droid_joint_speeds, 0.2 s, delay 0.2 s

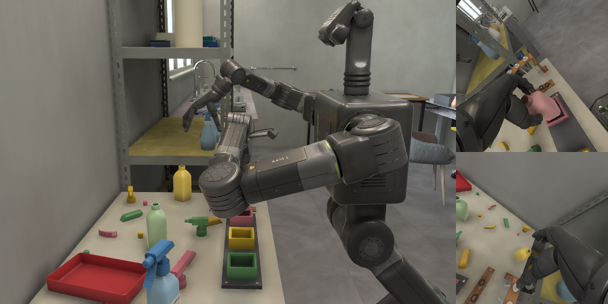R joints 96 77 -70 121 -103 83 -136, 428 -332 295, 0 0 -100, 100 0 0, 96, tips 15 -12 123, 21 106 124, 4 106 125, -13 107 122, -28 104 102. L joints 73 0 -76 105 68 -71 9, 289 -192 161, 0 0 -100, 1 100 0, 48, tips 15 -13 124, 23 -77 125, 6 -76 125, -10 -43 56, -22 -42 51. Torso joints 295. Base. Camera 309 974 564, 2 -96 -26, -100 -2 0

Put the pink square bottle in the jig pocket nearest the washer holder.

[0.00, 0.00, 0.00, 0.00, 0.00, 0.00, 0.00, 0.00, 0.000, 0.000, 0.000, 0.000, 0.000, 0.000, 0.000, 0.000, 0.000, 0.000, 0.000, 0.000, 0.000, 0.000, 0.000, -0.18, 0.05, -0.14, -0.04, -0.15, 0.17, -0.11, 0.65, 0.000, 0.000, 0.000, 0.000, 0.000, 0.000, 0.000, 0.000, 0.000, 0.000, 0.000, 0.000, 0.000, 0.000, 0.000, 0.000, 0.000, 0.000, 0.00]
